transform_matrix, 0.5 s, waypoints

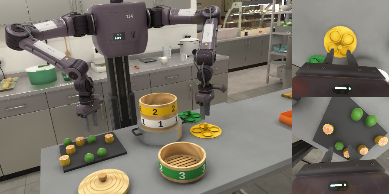R 320 -272 105, 0 0 -100, 64 -77 0, 48. L 475 258 90, 0 0 -100, 50 -87 0, 40. Base. Camera 1375 -390 584, -88 34 -33, 38 92 -8
right matrix: 0.770 0.638 -0.003 0.320 0.638 -0.770 0.002 -0.272 -0.001 -0.003 -1.000 0.105; gripper: 0.048
left matrix: 0.868 0.496 -0.004 0.475 0.496 -0.868 0.000 0.258 -0.004 -0.002 -1.000 0.090; gripper: 0.040
base: 0.000 0.000 0.000

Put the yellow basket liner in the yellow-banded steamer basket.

right matrix: 0.770 0.638 -0.003 0.319 0.638 -0.770 0.003 -0.272 0.000 -0.004 -1.000 0.104
left matrix: 0.868 0.497 0.001 0.475 0.497 -0.868 0.000 0.258 0.001 0.000 -1.000 0.033
